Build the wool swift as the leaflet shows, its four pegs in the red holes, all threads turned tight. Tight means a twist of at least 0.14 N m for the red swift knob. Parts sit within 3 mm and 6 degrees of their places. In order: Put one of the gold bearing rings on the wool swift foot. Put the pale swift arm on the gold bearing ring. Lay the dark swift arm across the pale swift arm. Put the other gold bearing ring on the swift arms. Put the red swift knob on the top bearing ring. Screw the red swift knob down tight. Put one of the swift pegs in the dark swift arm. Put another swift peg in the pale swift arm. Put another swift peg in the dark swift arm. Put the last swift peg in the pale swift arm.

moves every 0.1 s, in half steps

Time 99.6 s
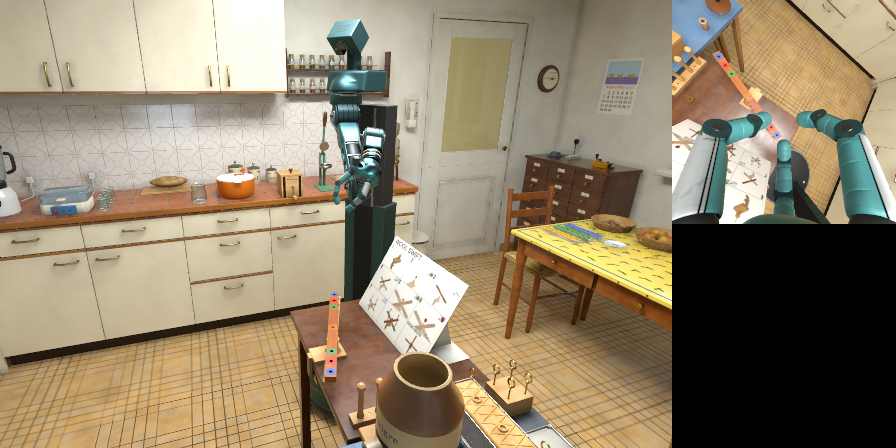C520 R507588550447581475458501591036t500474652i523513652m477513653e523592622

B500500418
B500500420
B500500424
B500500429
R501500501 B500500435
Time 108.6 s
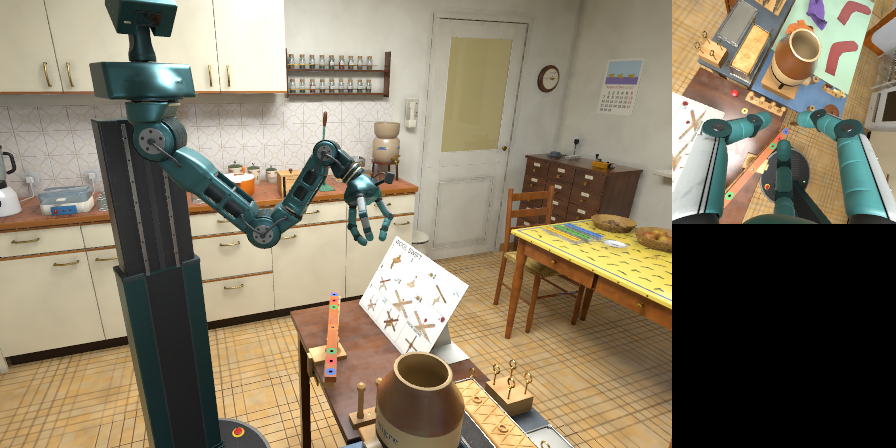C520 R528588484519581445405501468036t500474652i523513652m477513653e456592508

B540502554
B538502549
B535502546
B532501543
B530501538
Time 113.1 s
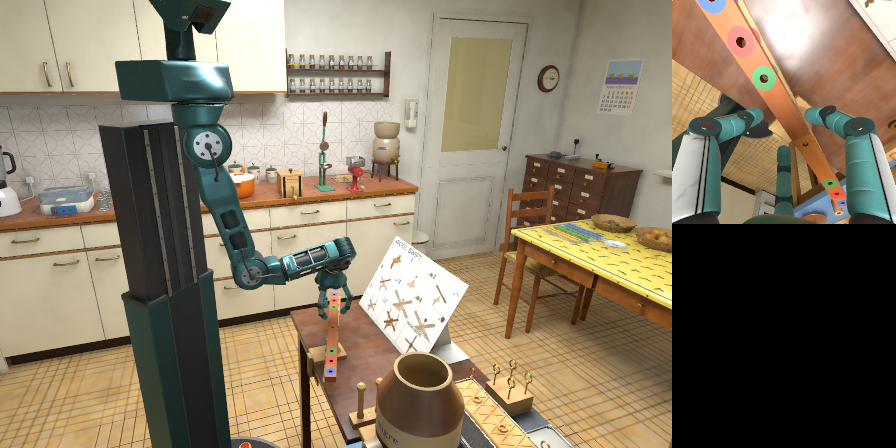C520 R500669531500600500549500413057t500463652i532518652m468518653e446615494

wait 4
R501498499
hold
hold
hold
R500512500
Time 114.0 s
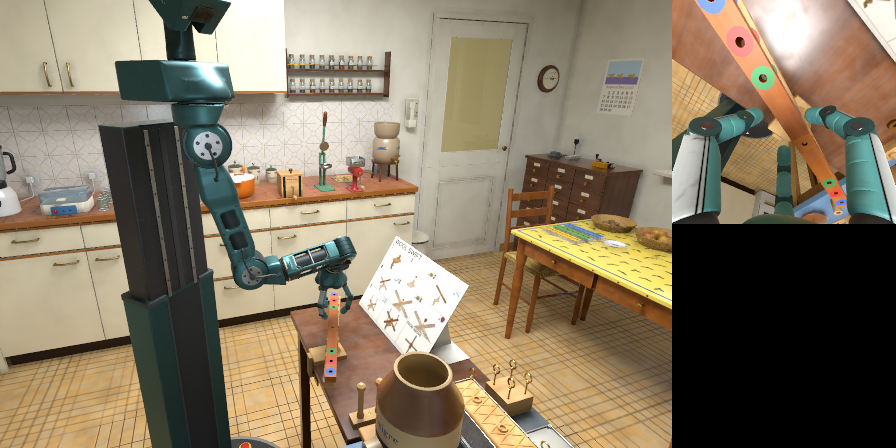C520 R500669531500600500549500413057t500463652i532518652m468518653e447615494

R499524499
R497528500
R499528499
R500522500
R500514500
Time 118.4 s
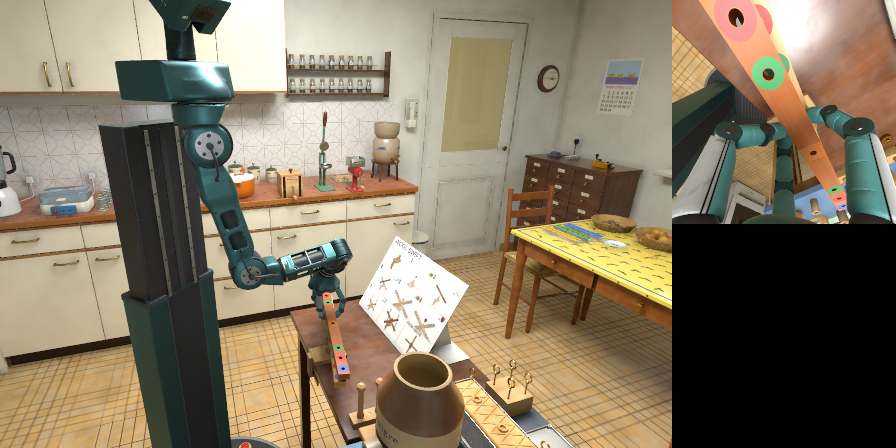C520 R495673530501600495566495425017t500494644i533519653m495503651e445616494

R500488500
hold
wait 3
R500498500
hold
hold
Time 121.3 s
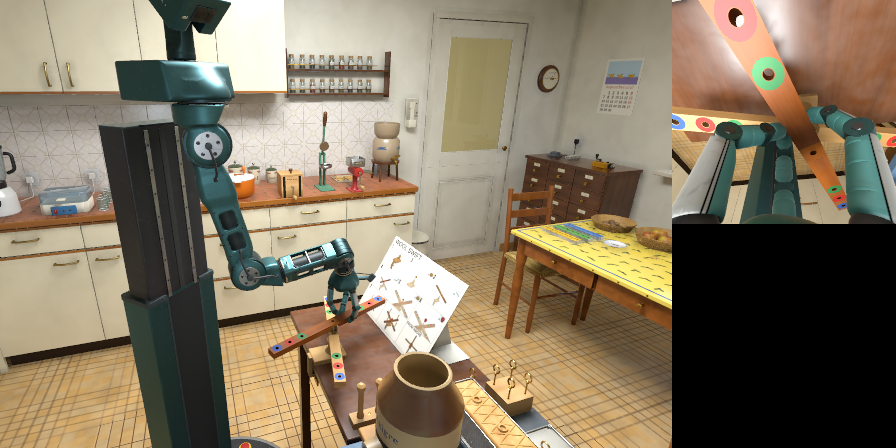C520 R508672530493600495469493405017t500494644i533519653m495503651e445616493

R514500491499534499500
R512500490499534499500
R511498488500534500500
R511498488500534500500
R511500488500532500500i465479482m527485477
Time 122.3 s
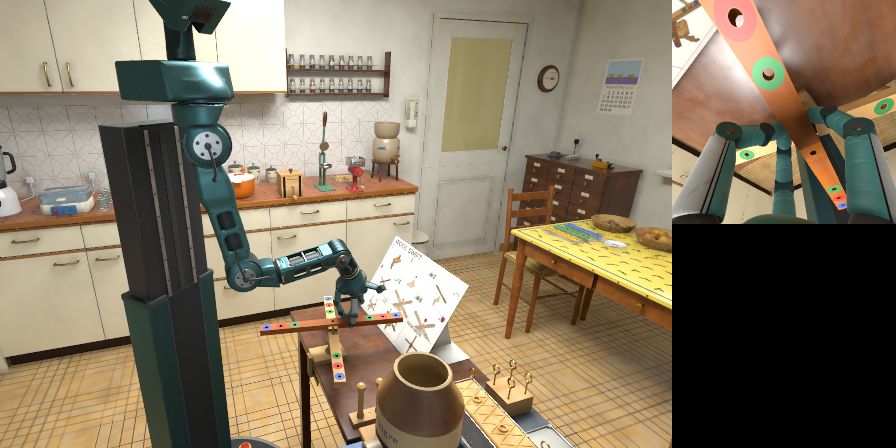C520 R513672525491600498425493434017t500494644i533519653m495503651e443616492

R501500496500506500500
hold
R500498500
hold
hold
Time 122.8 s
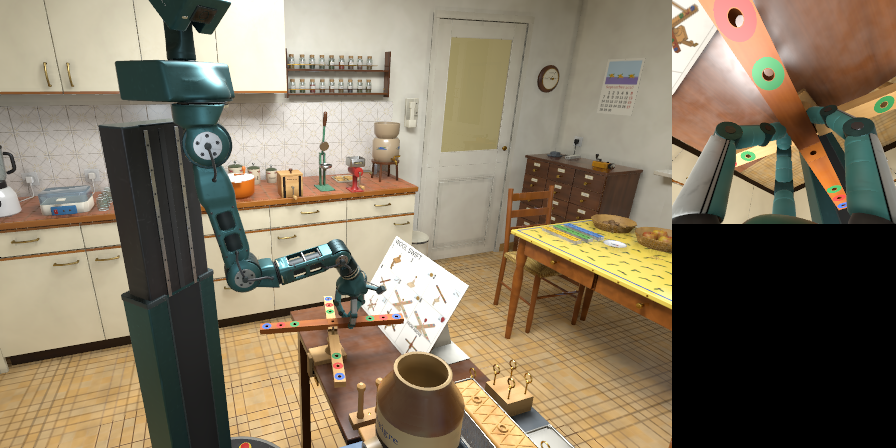C520 R513672524492600499423493436017t500494644i533519653m495503651e442616492

hold
R500502497501502496500
R501504496501504493500
R498510496501504493500
R500512500
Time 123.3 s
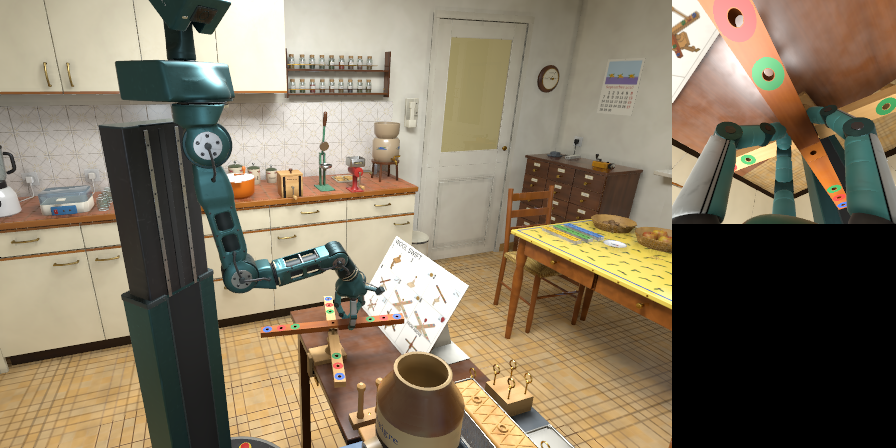C520 R514673524496600500422496438017t500494644i533519653m495503651e440617491

R500516500500500500500
R500516500
R500516500
R500512500
R500508500
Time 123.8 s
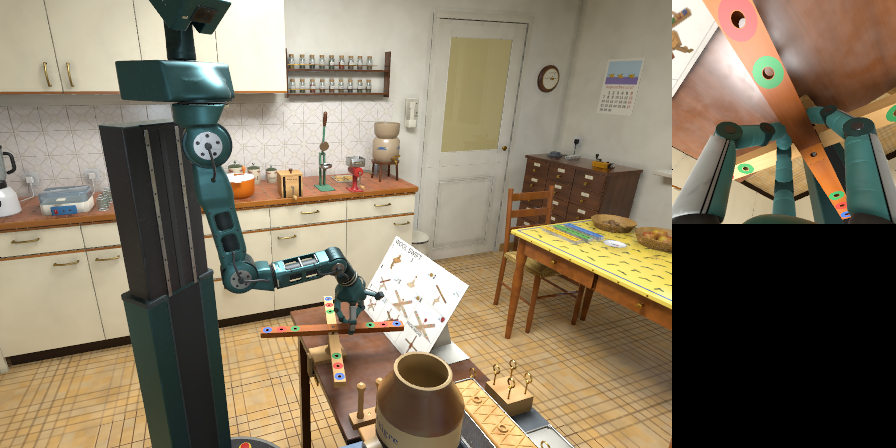C520 R514677524496600500422496438017t500494644i533519653m495503651e440617491

R500504500
R499506501
R500508500i465479482
R500508500500500503500i465479482
R500508500i465479482
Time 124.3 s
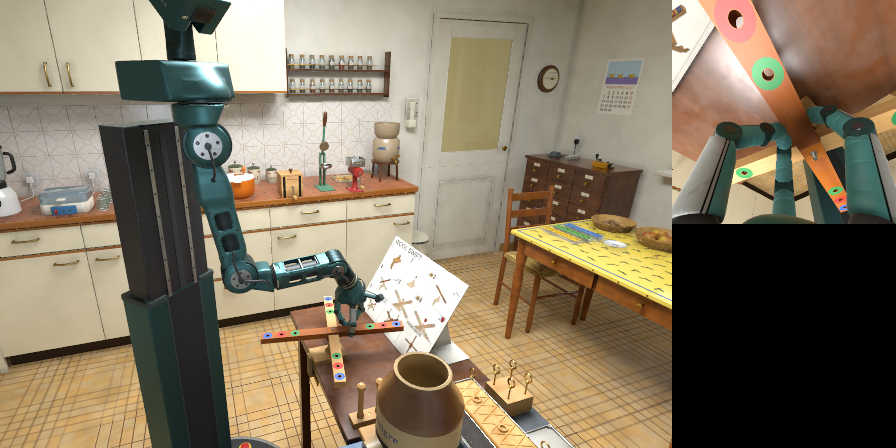C520 R514679524495600500422496438017t500494644i533519653m495503651e440617491

R500508500499500504500i465479482
R500508500499500507500i465479482
R500506500i465479482m527485477
R500506500499500504500i465479482m527485477
Ri465479482m527485477
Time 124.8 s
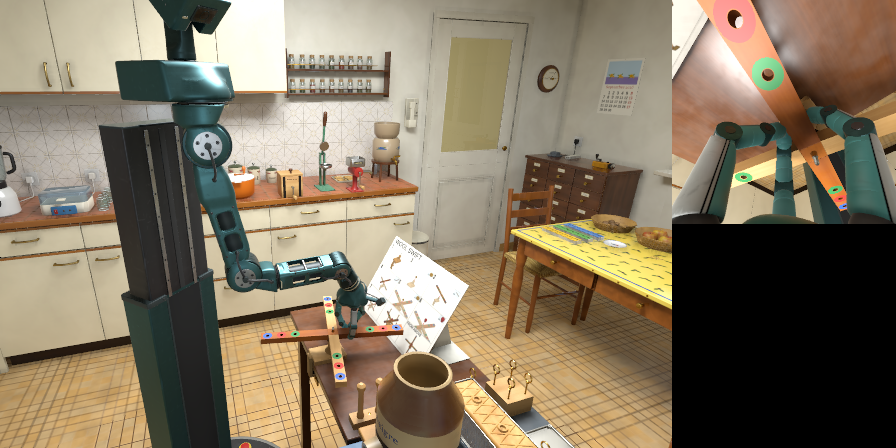C520 R514681524491600499422492438017t500494644i533519653m495503651e443616492

R500500500i465479482m527485477
Ri465479482m527485477
Ri465479482m527485477
Ri465479482m527485477
Ri465479482m527485477
Ri465479482m527485477
R500500503501494501500i465479482m527485477
R497500506501488501500i465479482m527485477
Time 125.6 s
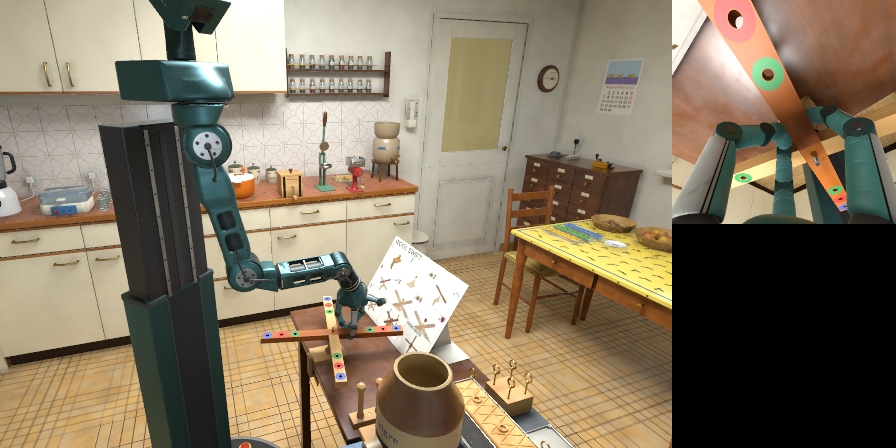C520 R514681524490600499423492436017t500494644i533519653m495503651e443616492

R495500509500480500500i465479482m527485477
R492500512500474500500i465479482m527485477
R493500510500476500500i465479482m527485477
R495500509500482500500i465479482m527485477
R496500504500490500500i465479482m527485477
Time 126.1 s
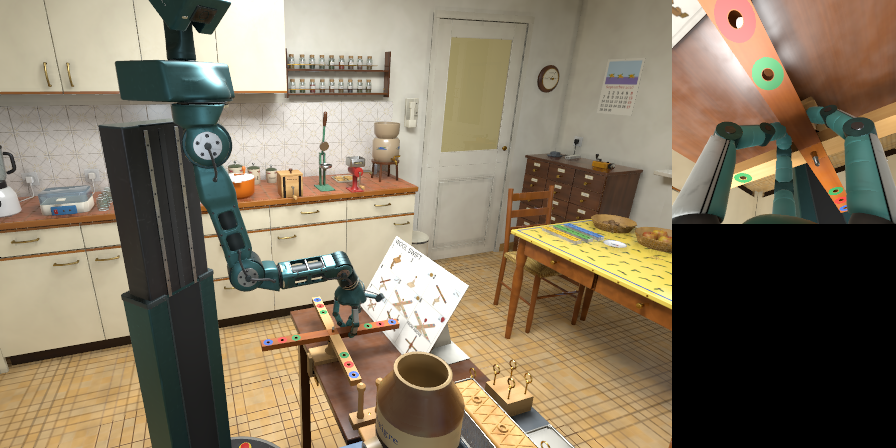C520 R512681526491600497437492423017t500494644i533519653m495503651e444616493

R499498501i465479482m527485477
Ri465479482m527485477
R500500500i465479482m527485477
Ri465479482m527485477
Ri465479482m527485477
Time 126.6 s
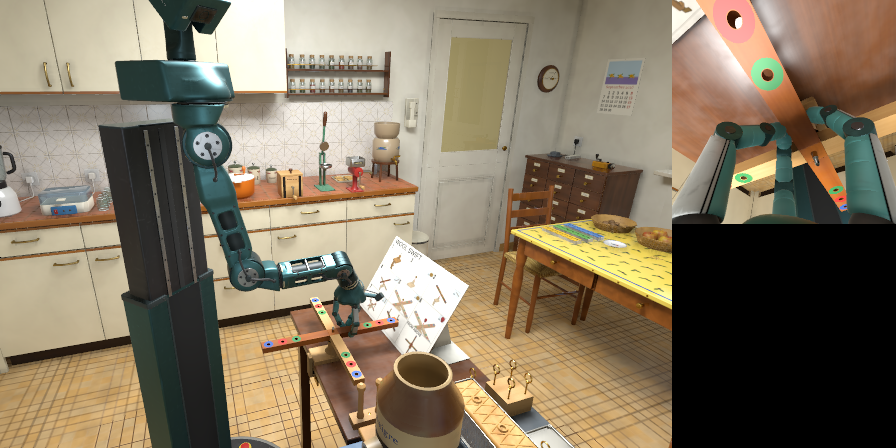C520 R512681527491600497438492422017t500494644i533519653m495503651e444616493

Rt500502499i481488494m515492490
R501500501t500501500i499500500m501500500
R504500501t500499500i501500500m499500500
R504500501t500498500i501501500m499501500
R504500501t500497500i501500500m498501499
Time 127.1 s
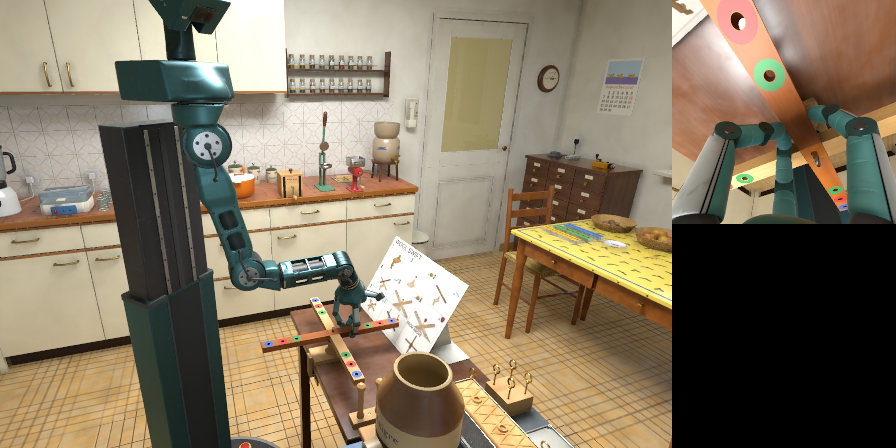C520 R513681527491600497438492422021t500492644i535520653m493504652e445616493

R504498501t500497500i501501500m498501499
R506494503t500486504i506503499m488507499
R507488501t500477507i512507499m476514500
R506482503t500475506m474515500
R504476501t500482504i506503500m481511501
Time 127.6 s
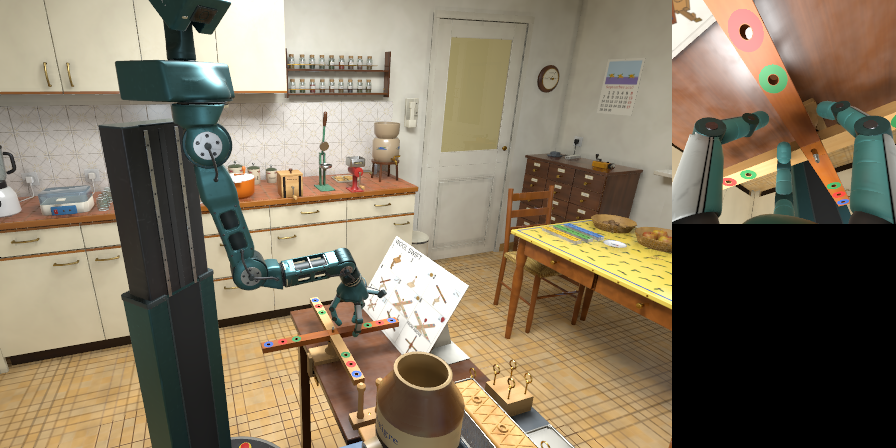C520 R514678527491600497438492422063t500468651i546527652m471517652e446616493

R504476501t500490502i501500500
R503482500t500495501i497498500
R500488500i496498500
Ri495497500
Rt500499500i496497500
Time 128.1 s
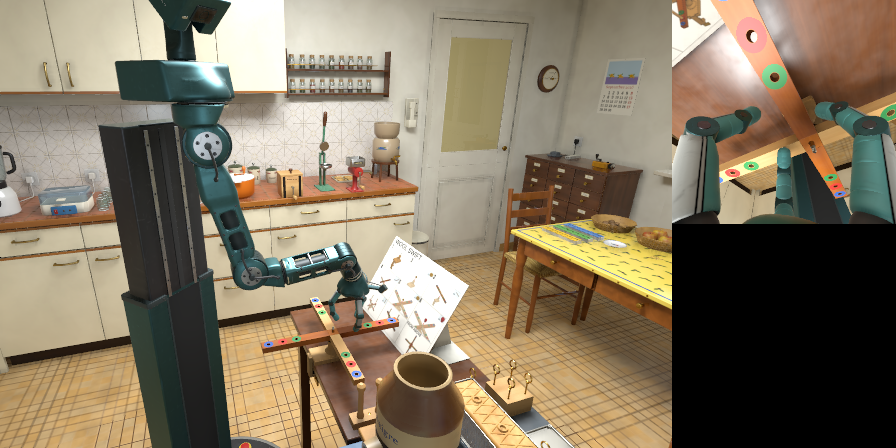C520 R515675527491600497438492422069t500460652i542524653m465520652e446615493

Ri496497500
Ri496498500
R507496493500496500500t500506500i496498500m505497500
R516490479500492500500t500511500i492496500m509495500
R529482462501486499500t500512500i489494500m510494500
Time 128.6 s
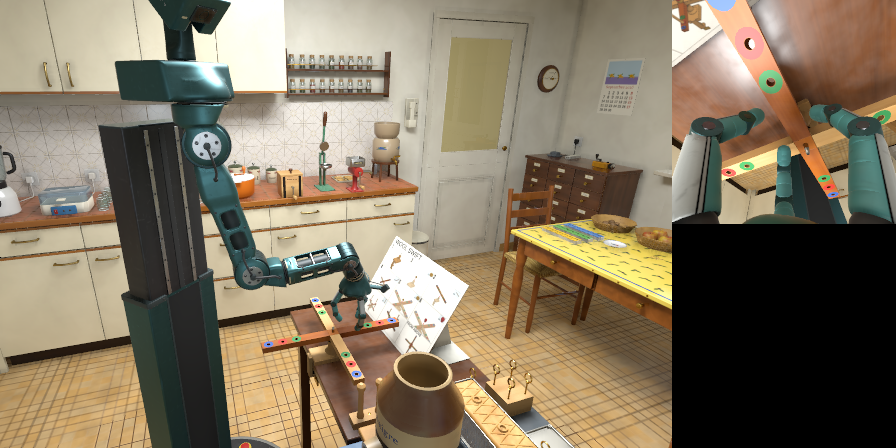C520 R517673525491600497441492420055t500467652i535520653m470517652e448615493

R541476443503478497500t500505500i489494500m504498500
R553468430503472497500t500503500i490494500m504498500
R559466421503470497500t500506499i493496498m508496498
R563464416501468496500t500502500i498499500m502499500
R563462416501466496500t500503499i495497498m504498499
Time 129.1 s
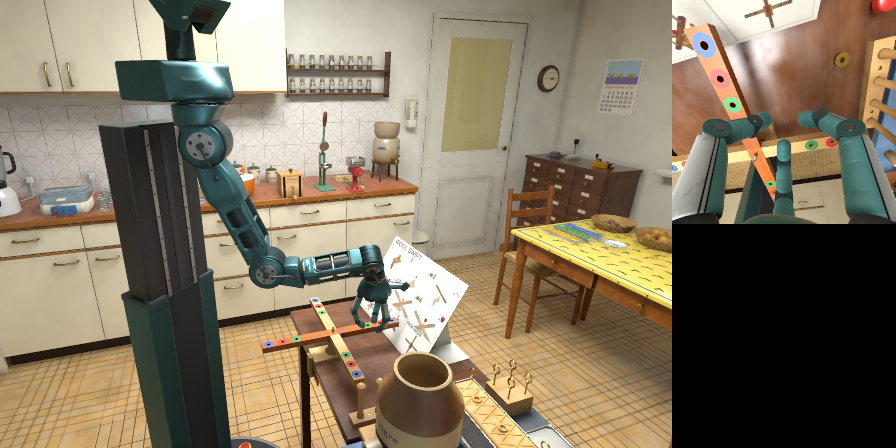C520 R532665505496600498464497407036t500475652i524514652m478513652e460612489

R563462416503466497500t500498501i500500501m498501501
R563462416503468497500
R560464419501470496500
R552468428500472497500t500499500
R541474443501476499500
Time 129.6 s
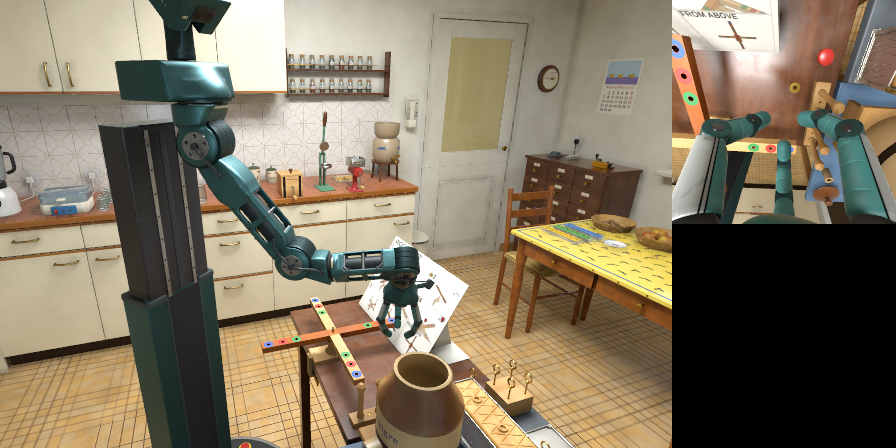C520 R547656484499600500492499400038t500473653i524514653m477514652e479601479

R531480460501484499500
R517488478499492499500
R507496493499496499500
R501500499
hold
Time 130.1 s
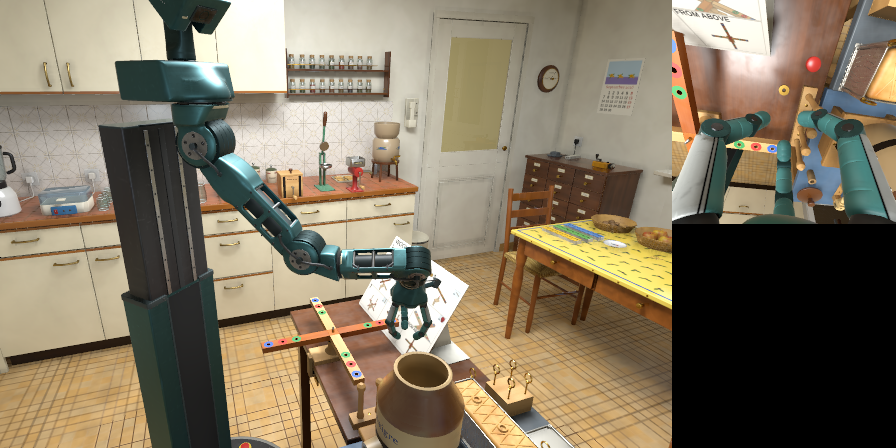C520 R550654480500600500498500400038t500473653i524514653m477514652e485595476

hold
R500502500
R500512500e500512500
R499526501e500528500
R499538501e500540500
R500548500e500542500
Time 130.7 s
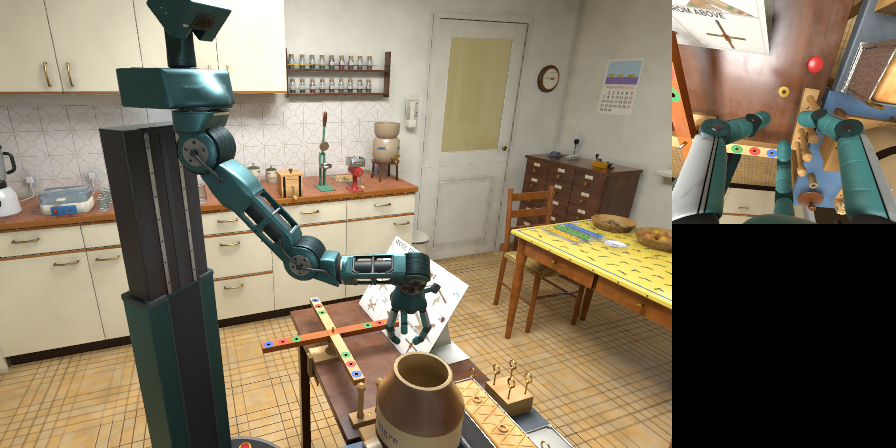C520 R550659480500600500498500400038t500473653i524514653m477514652e485600476

R500554500e500542500
R501548499e500540500
R500542500e500540500
R500536500e500540500
R499538499e500542500
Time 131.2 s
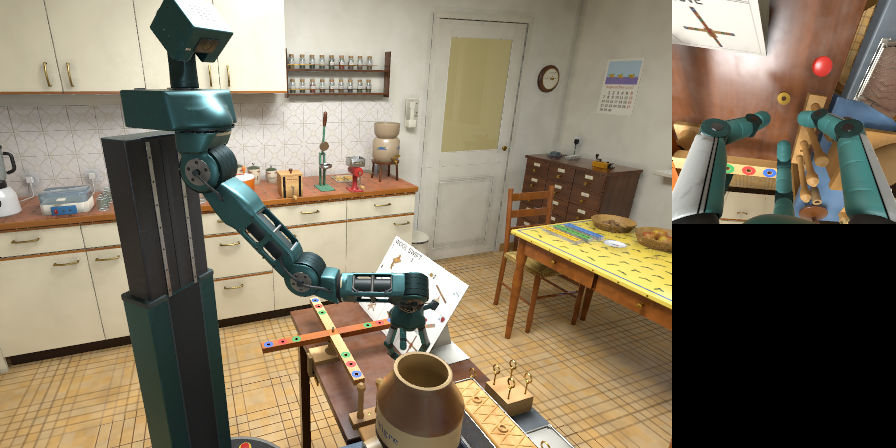C520 R550671480500600500498500400038t500473653i524514653m477514652e485611476

R500540500e500542500
R500542500e500542500
R500540500e500542500
R500540500e500542500
R500542500e500542500
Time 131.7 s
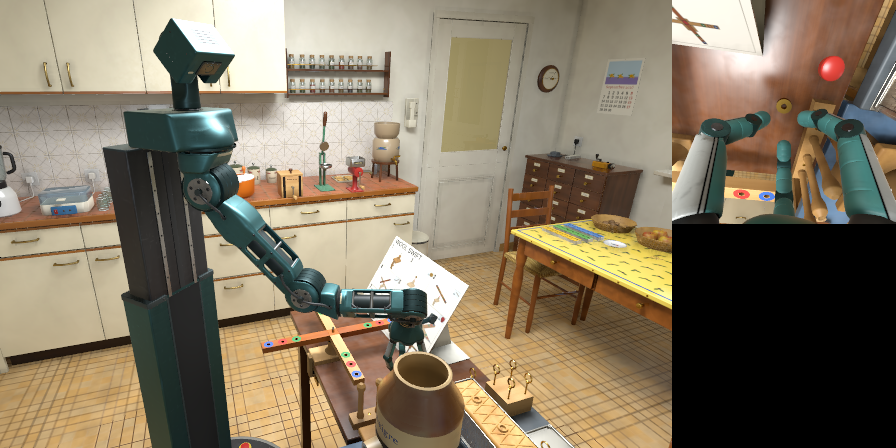C520 R550682480500600500498500400038t500473653i524514653m477514652e485622476

R500542500e500542500
R500538500e500542500
R500530500e500542500
R500518500e500530500
hold
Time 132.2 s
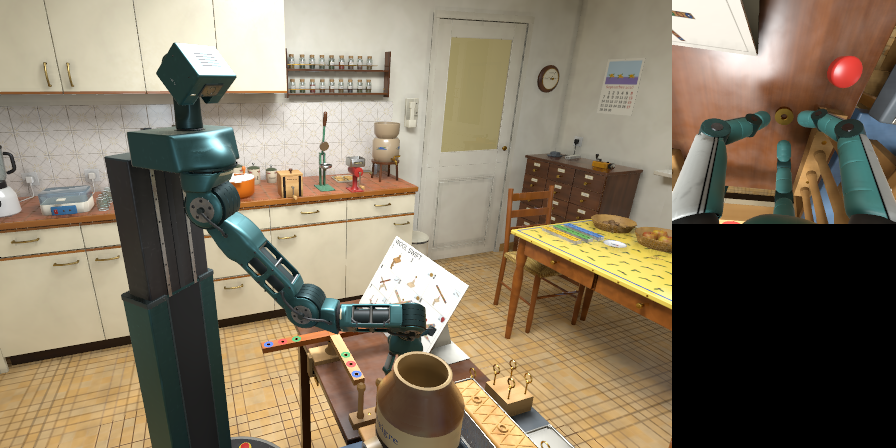C520 R550691480500600500498500400038t500473653i524514653m477514652e485633476

hold
hold
hold
R499514499
R497528500501502501500
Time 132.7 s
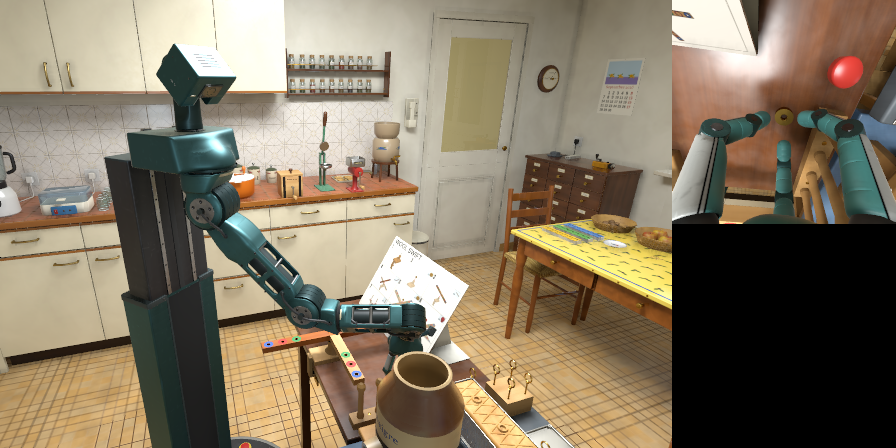C520 R550692480500600500498500400038t500473653i524514653m477514652e485633476

R497534500
R500530500
R500524500
R500516500
R500508500
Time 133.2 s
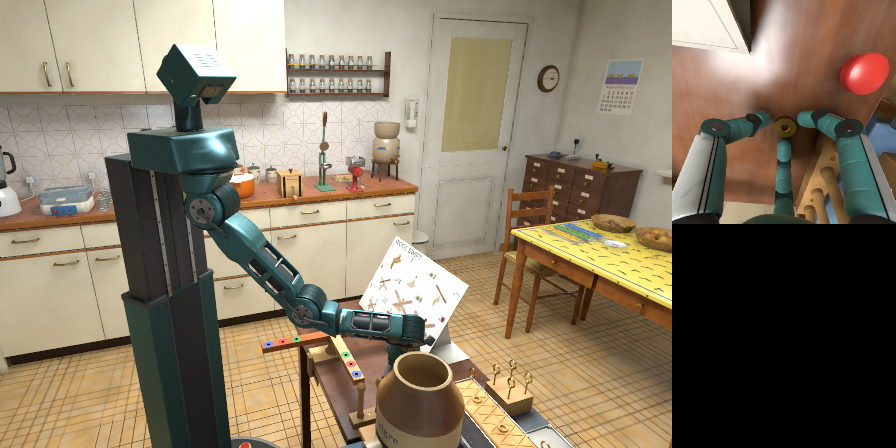C520 R550698480500600500497500400038t500473653i523514652m477514652e486632476

hold
hold
Rt500505500i496498500m504498500
hold
Rt500505500
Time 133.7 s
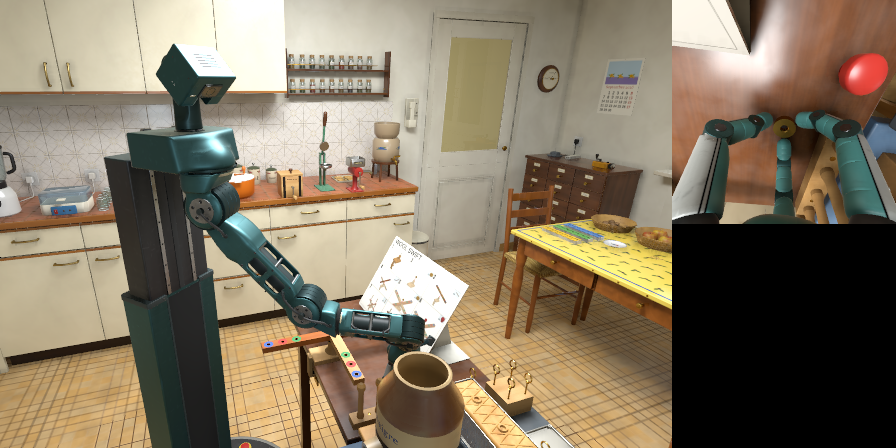C520 R550698480500600500497500400032t500476653i521512652m479512652e486632476

Rt500505500i496498500m504498500
Rt500505500i496498500m504498500
Rt500505500i496498500m504498500
Rt500505500i496498500m504498500
Rt500504498i494497498m505497498
Rt500513493i484491491m516491491
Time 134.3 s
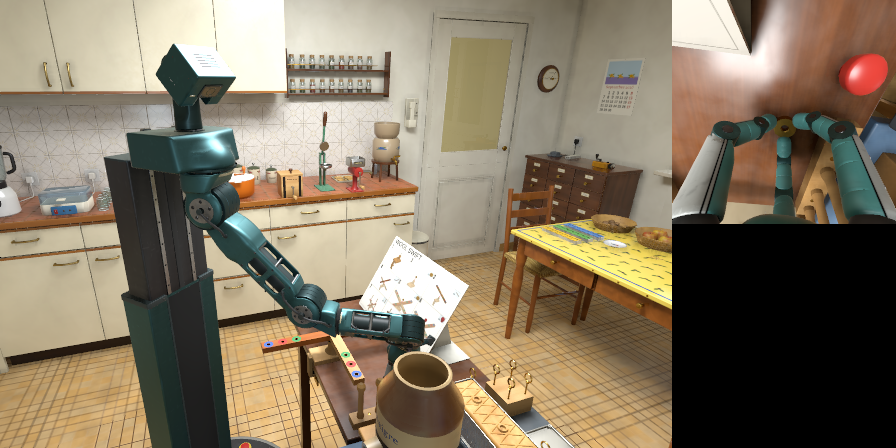C520 R550698480500600501497500400024t500481653i518510653m482510653e486632475

Rt500521488i474485482m526485482
Rt500522487i472484480m528484480
Rt500521488i473485482m527484482
R497510500t500516491i479488486m522487485
Ri478487485m523487484
hold
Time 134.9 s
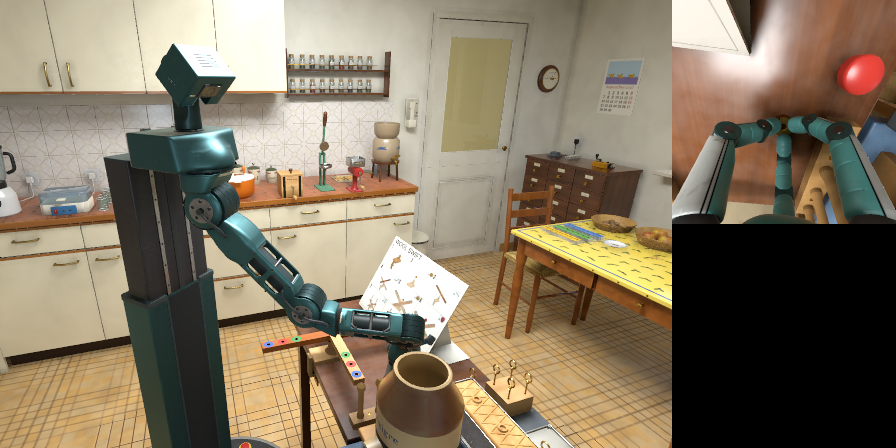C520 R550698480500600500497500400012t500487650i513507649m486508650e486632475

R497502500
R496484502499504501500
R489460509500512500500
R475438521500522500500
R455432535500526500500
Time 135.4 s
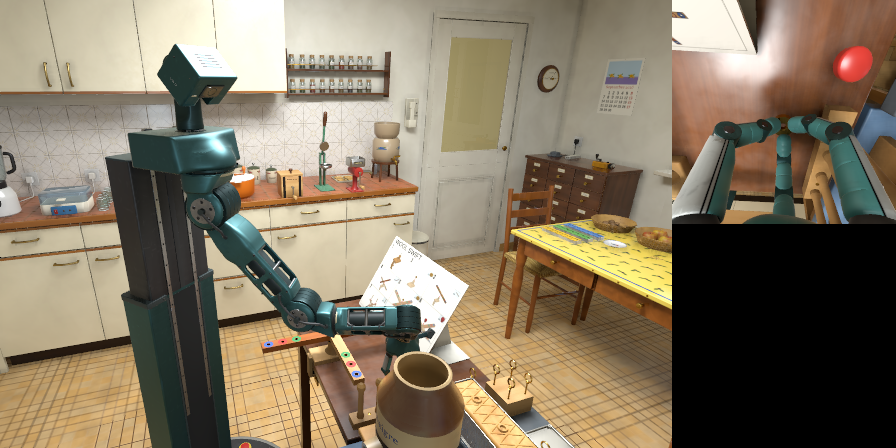C520 R548691482500600500488500401013t500487650i513507650m487508650e481636477

R438434547500526500500
R426442557501526501500
R422450562501524501500
R419458565501524501500
R418462566500526503500
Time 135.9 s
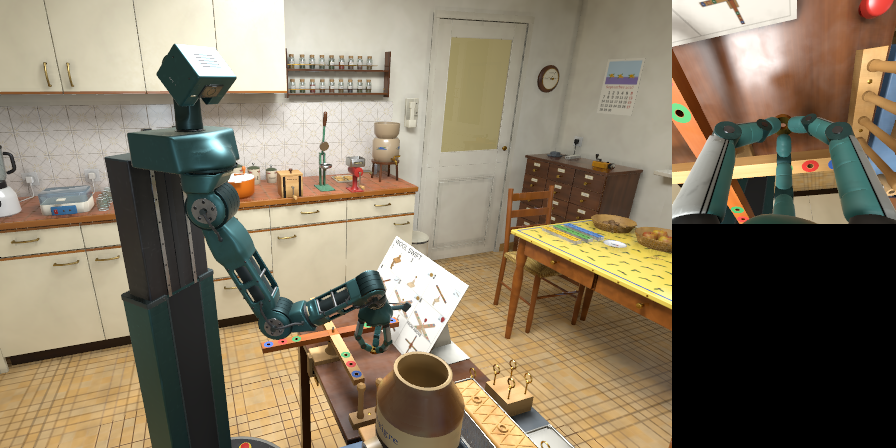C520 R529676497501600500466500406013t500486650i513507650m487508650e464647484

R415466566500526503500
R415472566501528501500
R418482563501528501500
R426490557501526501500
R443496545500522500500
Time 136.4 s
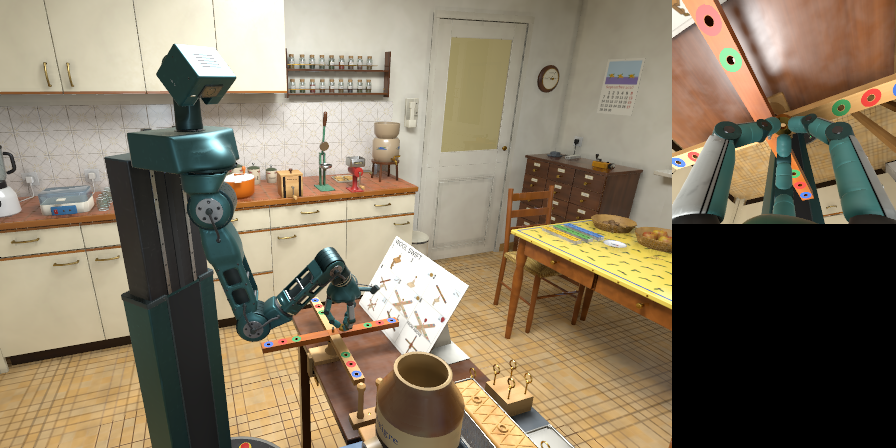C520 R508669513500600500444500417013t500486650i513507650m487508650e447653490

R460500532500516500500
R477502519501510501500
hold
hold
hold
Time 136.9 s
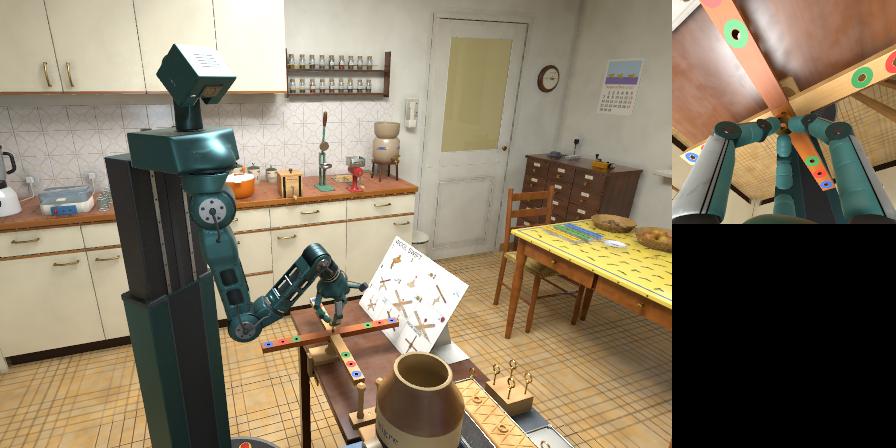C520 R502670518500600501437500422013t500486650i513507650m487508650e441654491

R500500500
hold
hold
R499502499
R499506499
R499508499
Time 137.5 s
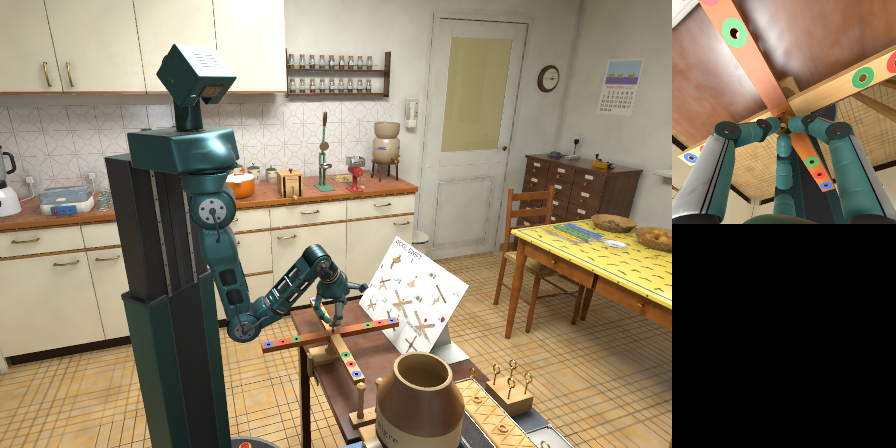C520 R501670518500600501437500422013t500486650i513507650m487508650e441654490

R499512499
R500516500
R500518500
R500518500
R499516499
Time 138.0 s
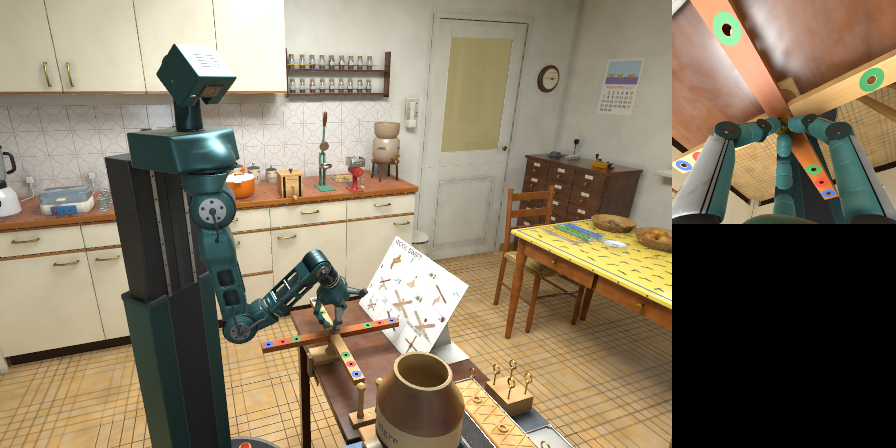C520 R501675518500600501437500422013t500486650i513507650m487508650e438654490

R500512500
R500508500
R500504500
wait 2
R500500500t500515491i480488486m521488486
Rt500506496i490494494m510494494
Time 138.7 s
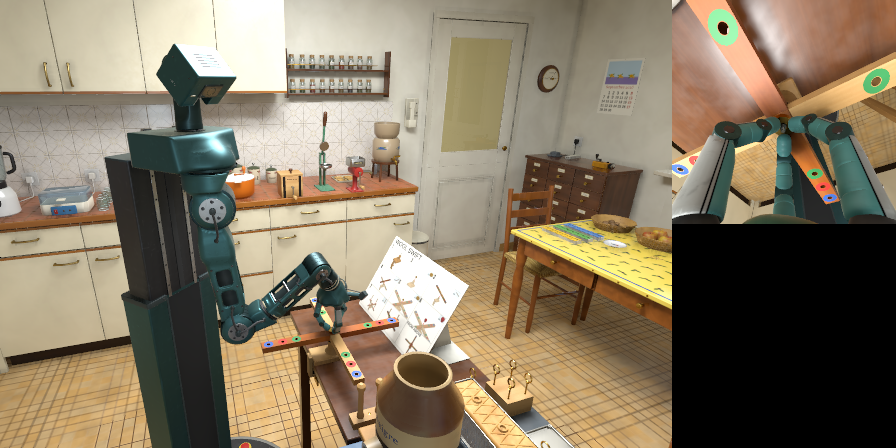C520 R501676518500600501437500422013t500486650i513507650m487508650e437654489

Rt500494501i503502501m497502501
Rt500490502i508505502m492504502
Rt500488503i510506503m491505503
Ri507504502
Rt500497501m497502501
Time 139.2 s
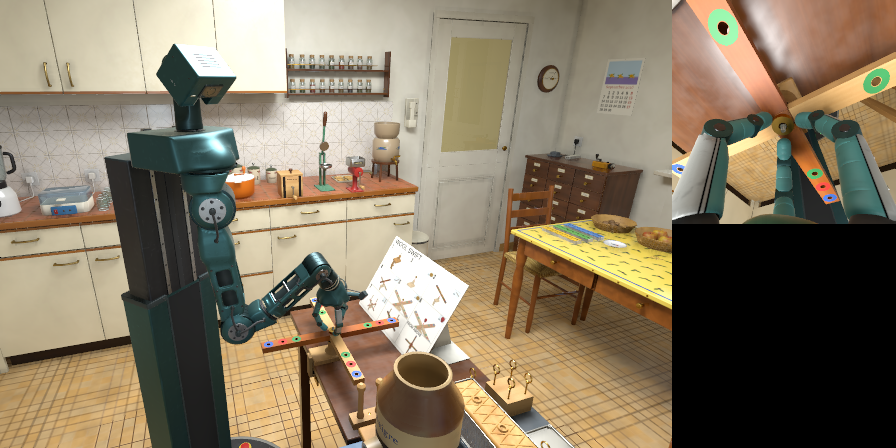C520 R501676518500600501437500422033t500475653i521512653m478512652e437654489

hold
Rt500501500
hold
Rt500501500
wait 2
R500484500t500495500i505503500m496503500
R506466497500502500500t500492500i507504500m493504500
R524460492500506500500
R549466485500508500500
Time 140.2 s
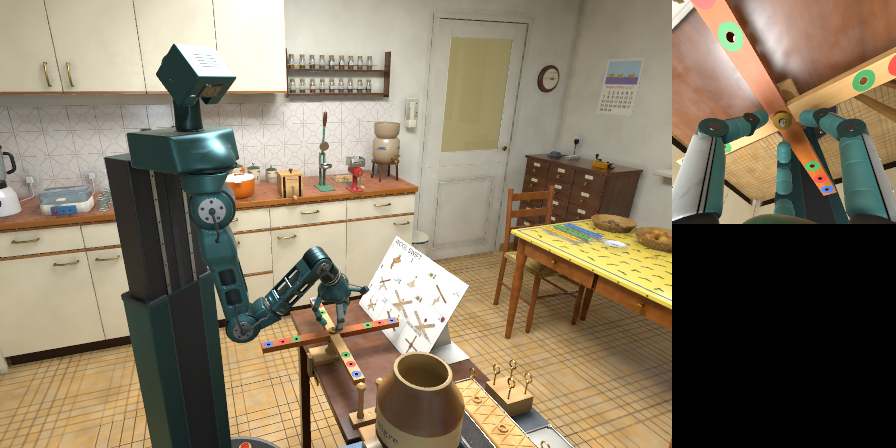C520 R503671517500600501436501424045t500469653i527515653m473515652e441654490

R574484475499508501500m499501500
R591504469499508501500
R597518464499508499500
R599524460500510497500
R597526456500510497500
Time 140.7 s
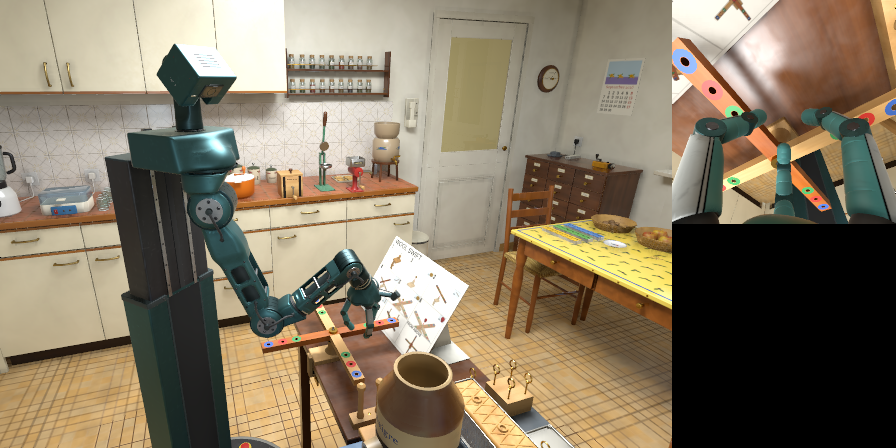C520 R526672509499600500430500429048t500468653i528516653m472516653e459649490

R593528452499508499500
R590528446499508499500
R588528442500508497500
R586526438500508497500
R582526434499508499500
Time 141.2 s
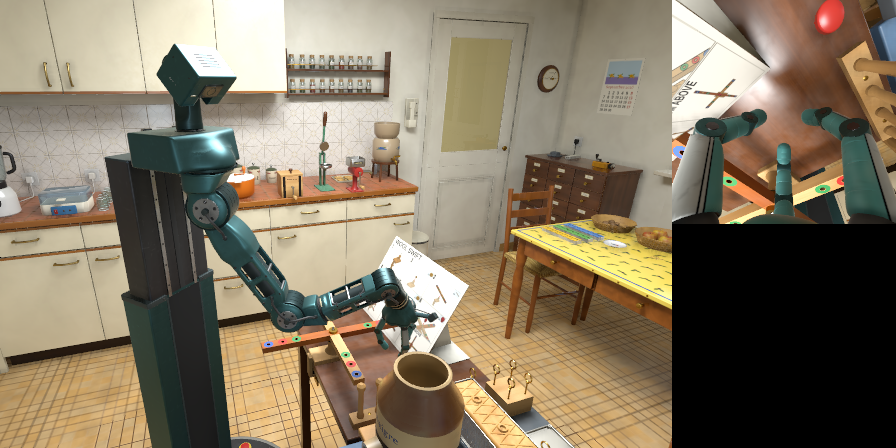C520 R550679495499600500424499434048t500468653i528516653m472516653e475641485

R579528431497508497500
R576528429498508496500
R568524435500508497500
R558520442500506497500
R542516457500504497500
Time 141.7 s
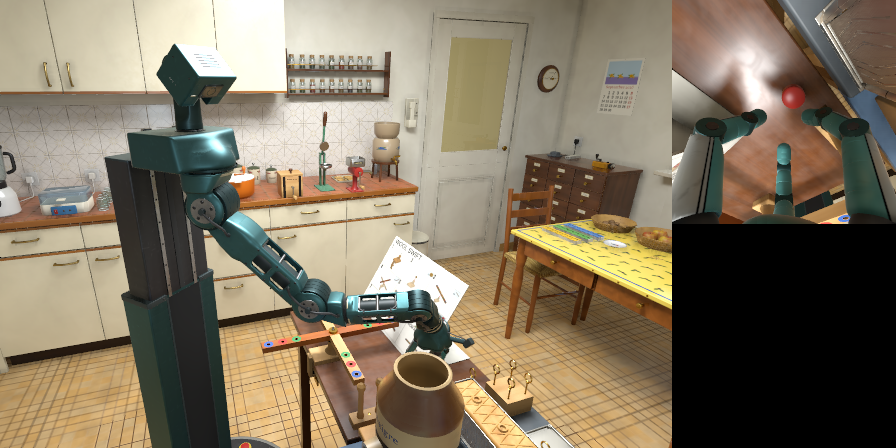C520 R569685477499600500420499440048t500468653i528516653m472516653e490628477

R526510472499504499500
R513504485
hold
hold
hold
